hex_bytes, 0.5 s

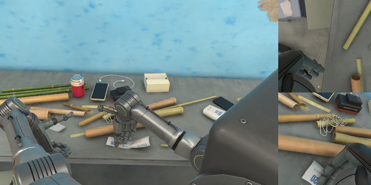R -49 810 798, -15 95 -28, 8 30 95, 10, tips 18 42 148, 25 69 149, 5 70 149, -15 70 145, -33 73 130. L -232 698 729, 70 33 63, 18 -94 29, 114, tips 18 13 147, 25 -124 148, 5 -125 149, -15 -125 145, -33 -123 122. Camera 1641, 3 57 82, 100 -5 0

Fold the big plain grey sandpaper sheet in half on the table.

7E88118A8800800800E8D80080080080080080080080080080080C7FF800800800800800800800800800000800800800800800800800800800800800800800800800
